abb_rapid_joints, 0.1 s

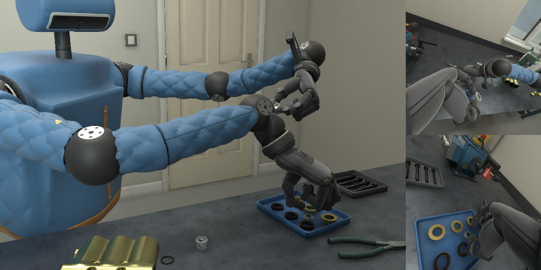R joints 91 16 -74 69 -134 75 -126, 720 -83 24, 3 1 -100, 100 -3 3, 8, tips 17 29 108, 25 63 110, 6 45 64, -14 43 56. L joints 93 15 -46 46 105 -91 16, 626 59 184, -62 -54 -57, -74 64 20, 4, tips 18 -30 108, 25 -55 109, 6 -45 63, -14 -43 56. Torso joints 271. Camera 757 -779 365, -34 90 -27, 94 35 0
T_ROB_R: MoveAbsJ [90.7,15.5,-74.1,68.7,-133.5,75.4,-125.6], vmax, fine, tool0;
T_ROB_R: g_MoveTo 8.2;
T_ROB_R: Set_thumb [17.3,29.4,108.0];
T_ROB_R: Set_index [25.4,63.0,110.1];
T_ROB_R: Set_middle [5.6,45.3,63.7];
T_ROB_R: Set_ring [-13.6,43.1,56.3];
T_ROB_L: MoveAbsJ [92.9,15.1,-45.8,46.2,104.6,-90.9,16.2], vmax, fine, tool0;
T_ROB_L: g_MoveTo 4.2;
T_ROB_L: Set_thumb [17.5,-29.5,108.2];
T_ROB_L: Set_index [24.7,-55.4,109.3];
T_ROB_L: Set_middle [5.6,-44.9,63.2];
T_ROB_L: Set_ring [-13.6,-43.0,56.2];
Set_torso [270.7];

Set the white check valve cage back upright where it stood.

T_ROB_R: MoveAbsJ [93.7,18.5,-72.4,74.4,-131.4,78.2,-125.3], vmax, fine, tool0;
T_ROB_R: g_MoveTo 6.8;
T_ROB_R: Set_thumb [17.2,29.5,108.0];
T_ROB_R: Set_index [25.4,62.0,109.1];
T_ROB_R: Set_middle [5.6,44.3,69.7];
T_ROB_R: Set_ring [-13.6,42.1,61.3];
T_ROB_L: MoveAbsJ [92.9,15.2,-45.8,46.4,104.6,-90.9,16.2], vmax, fine, tool0;
T_ROB_L: g_MoveTo 0.0;
T_ROB_L: Set_thumb [21.3,-39.6,103.6];
T_ROB_L: Set_index [23.7,-45.3,103.1];
T_ROB_L: Set_middle [5.6,-45.0,63.1];
T_ROB_L: Set_ring [-13.4,-42.6,56.6];
